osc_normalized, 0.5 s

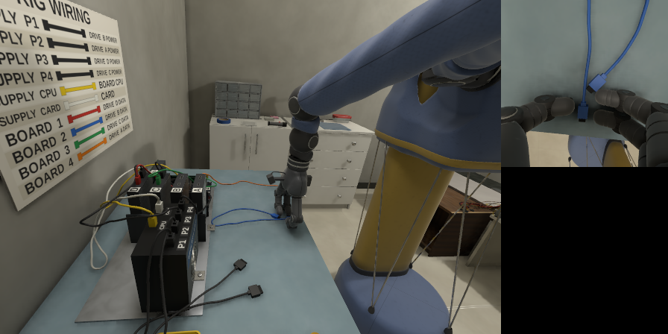R 222 -721 804, 1 -5 -100, -100 -9 -1, 25, tips 0 -25 158, 15 23 160, -15 23 160. Base. Camera 787 -902 1231, -91 9 -41, 7 100 7

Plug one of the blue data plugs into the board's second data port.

[0.000, -0.006, -0.020, 0.000, 0.000, 0.000, 0.69, 0.000, 0.016, 0.000, 0.000, -0.016, 0.000, 0.000, -0.017, -0.002, 0.000, 0.000, 0.000]
